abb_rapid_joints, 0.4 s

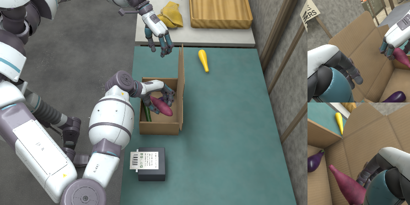R joints 96 48 -92 135 21 -73 44, 606 -61 157, 41 -23 -88, 70 70 14, 36, tips 22 28 153, 30 84 155, 6 84 155. L joints 56 61 -27 133 68 -63 16, 585 173 251, 11 -20 -97, -75 63 -21, 40, tips 21 -28 153, 30 -88 155, 6 -88 154. Torso joints 473. Base. Camera 587 -774 1168, -1 58 -81, 100 3 0
T_ROB_R: MoveAbsJ [96.2,48.4,-91.6,135.1,20.8,-72.7,43.9], vmax, fine, tool0;
T_ROB_R: g_MoveTo 36.2;
T_ROB_R: Set_thumb [22.2,27.8,153.2];
T_ROB_R: Set_index [29.5,84.5,154.9];
T_ROB_R: Set_middle [5.8,84.4,154.6];
T_ROB_L: MoveAbsJ [55.6,60.8,-27.5,132.6,68.1,-63.3,16.3], vmax, fine, tool0;
T_ROB_L: g_MoveTo 39.7;
T_ROB_L: Set_thumb [21.3,-28.0,153.2];
T_ROB_L: Set_index [30.1,-88.4,154.5];
T_ROB_L: Set_middle [5.7,-87.8,154.0];
Set_torso [473.4];
Set_base [0.0,0.0,0.0];

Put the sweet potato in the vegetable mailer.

T_ROB_R: MoveAbsJ [95.1,41.7,-91.3,132.3,18.1,-77.5,47.5], vmax, fine, tool0;
T_ROB_R: g_MoveTo 21.2;
T_ROB_R: Set_thumb [23.5,43.7,150.1];
T_ROB_R: Set_index [29.2,74.3,152.7];
T_ROB_R: Set_middle [6.0,79.7,153.3];
T_ROB_L: MoveAbsJ [55.6,60.8,-27.4,132.6,68.2,-63.2,16.4], vmax, fine, tool0;
T_ROB_L: g_MoveTo 40.0;
T_ROB_L: Set_thumb [21.5,-27.4,153.1];
T_ROB_L: Set_index [30.0,-88.4,154.5];
T_ROB_L: Set_middle [5.6,-88.2,153.7];
Set_base [0.1,0.0,0.0];
